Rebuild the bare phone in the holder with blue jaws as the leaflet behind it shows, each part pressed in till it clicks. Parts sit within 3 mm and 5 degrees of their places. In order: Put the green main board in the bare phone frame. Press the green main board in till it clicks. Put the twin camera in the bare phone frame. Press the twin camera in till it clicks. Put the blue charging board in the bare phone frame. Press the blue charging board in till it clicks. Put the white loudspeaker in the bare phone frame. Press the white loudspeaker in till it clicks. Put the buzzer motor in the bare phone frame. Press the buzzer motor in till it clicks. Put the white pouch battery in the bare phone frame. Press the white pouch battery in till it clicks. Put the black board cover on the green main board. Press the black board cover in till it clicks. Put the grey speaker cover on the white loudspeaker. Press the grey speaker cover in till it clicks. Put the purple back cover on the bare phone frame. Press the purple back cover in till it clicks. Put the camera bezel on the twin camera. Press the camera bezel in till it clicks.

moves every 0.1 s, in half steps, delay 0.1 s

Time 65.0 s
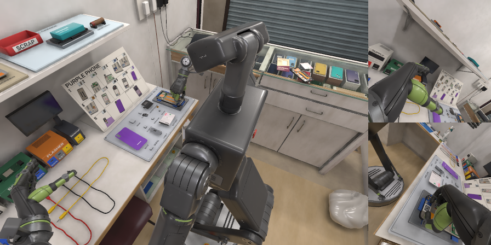C549 R492686458499600499450498414014t518526607i517567608m506544574r490540566l479539560e574628474 L407616310520518596597511478096t515512623i521394624m504394625r487393622l472396602e473666248

R501502503500498500500
R499502502499496502500i501495500
R499502502t500502500i500495500
R501502503497498501500i500495500
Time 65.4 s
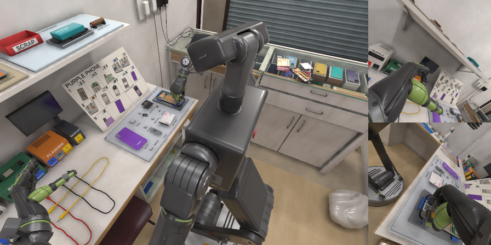C549 R492687459498600498451498413007t518531607i518562608m506544574r490540566l479539560e574628474 L407616310520518596597511478096t515512623i521394624m504394625r487393622l472396602e473666248

R502504501497498501500t500502500i500495500
R500508500t500503500i501495500
R500512500500502500500t500504500i501495500
R501514498500506500500i501495500
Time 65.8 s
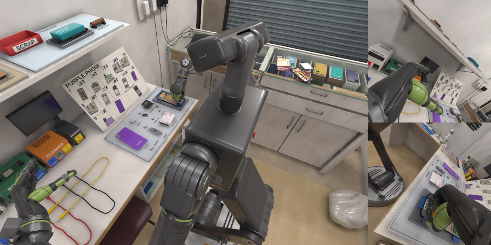C549 R492688459498600497452496412001t518534607i519556608m506544574r490540566l479539560e573629474 L407616310520518596597511478096t515512623i521394624m504394625r487393622l472396602e473666248

R503516499500508500500t500503500i500496500
R504520500500508500500t500503500
R504524502501506498500
R504526502501504498500t500502501
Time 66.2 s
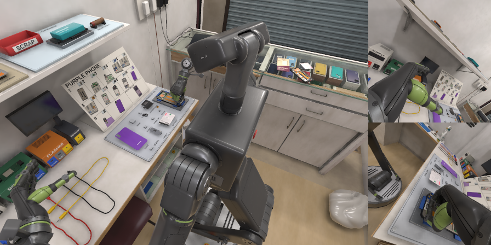C549 R491689459497600497447496415000t517538605i519551606m506544574r490540566l479539560e574629474 L407616310520518596597511478096t515512623i521394624m504394625r487393622l472396602e473666248

R504528502501504498500t500503501
hold
hold
R504516505499490497500t501493502i498512502
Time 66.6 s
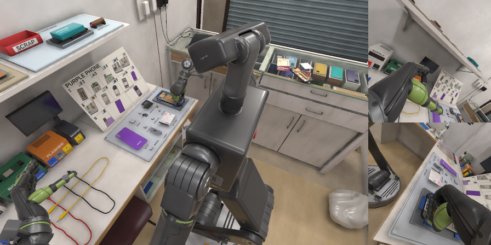C549 R491690459497600497445496417000t517539605i520551606m506544574r490540566l479539560e575628474 L408616309520518596597511478096t515512623i521394624m504394625r487393622l472396602e473666248

R503504504499482497500t501489502i498516502
R502490501500486500500t501487503i498518503
R500474500502498501500t500489503i498513502
R486468497500514500500t500495501i499502500
